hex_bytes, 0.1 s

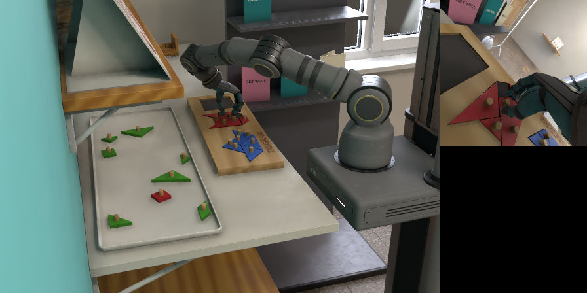R 7 692 1647, 0 100 0, 96 0 28, 22, tips 12 22 105, 21 56 106, 6 56 105. Base. Camera 736, -1 44 90, 100 3 0

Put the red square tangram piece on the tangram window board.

7817937AB800801799B48800800800800800800800800800800800800
